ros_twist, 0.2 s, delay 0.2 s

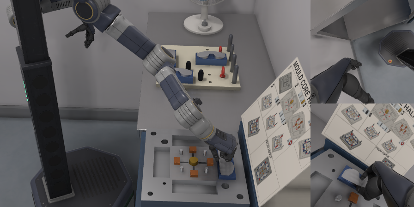R 359 -693 77, 7 1 -100, 90 -44 6, 9, tips 15 29 124, 16 60 126, 7 45 63, -10 43 56, -22 42 51. L 116 257 63, -67 14 -73, -75 -9 66, 96, tips 15 12 123, 21 -106 124, 4 -106 125, -13 -107 122, -28 -104 102. Base. Camera -243 -1524 1087, 31 72 -62, 92 -39 1

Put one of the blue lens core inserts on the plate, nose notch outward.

right_twist: {linear: {x: 0.000, y: 0.000, z: 0.008}, angular: {x: 0.00, y: 0.00, z: 0.00}}
right_gripper: {position: 0.014}
right_thumb: {thumb_x: -0.001, thumb_y: -0.016, thumb_z: 0.001}
right_index: {index_x: -0.005, index_y: 0.017, index_z: 0.002}
right_middle: {middle_x: 0.000, middle_y: 0.000, middle_z: 0.000}
right_ring: {ring_x: 0.000, ring_y: 0.000, ring_z: 0.000}
right_little: {little_x: 0.000, little_y: 0.000, little_z: 0.000}
left_twist: {linear: {x: 0.000, y: 0.000, z: 0.000}, angular: {x: 0.00, y: 0.00, z: 0.00}}
left_gripper: {position: 0.096}
left_thumb: {thumb_x: 0.000, thumb_y: 0.000, thumb_z: 0.000}
left_index: {index_x: 0.000, index_y: 0.000, index_z: 0.000}
left_middle: {middle_x: 0.000, middle_y: 0.000, middle_z: 0.000}
left_ring: {ring_x: 0.000, ring_y: 0.000, ring_z: 0.000}
left_little: {little_x: 0.000, little_y: 0.000, little_z: 0.000}
cmd_vel: {linear: {x: 0.000, y: 0.000}, angular: {z: 0.00}}
